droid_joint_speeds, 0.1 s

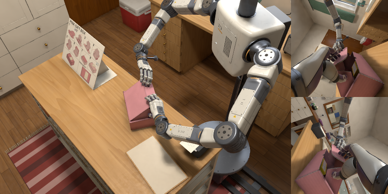R joints 38 62 -71 92 -13 46 31, 484 -174 974, 46 62 -64, -26 78 57, 69, tips 15 5 124, 21 87 125, 4 90 126, -13 83 122, -27 84 109. L joints 65 37 -103 84 3 40 23, 503 -9 973, 31 -71 -63, 43 70 -57, 69, tips 15 -5 124, 21 -89 125, 4 -89 125, -12 -85 122, -28 -85 110. Torso joints 830. Base. Camera 732 832 2092, -15 -62 -77, -95 32 -7

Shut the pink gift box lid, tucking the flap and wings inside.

[0.06, 0.41, 0.09, 0.17, 0.09, 0.23, 0.11, 0.31, 0.000, 0.000, 0.000, 0.000, 0.000, 0.000, 0.000, 0.000, 0.000, 0.000, 0.000, 0.000, 0.000, 0.000, 0.000, 0.25, 0.40, -0.05, 0.43, -0.04, -0.09, 0.25, 0.34, 0.007, -0.042, -0.001, 0.000, 0.018, 0.001, 0.000, 0.000, 0.000, 0.000, 0.000, 0.000, 0.000, 0.000, 0.000, -0.001, 0.000, 0.000, 0.00]
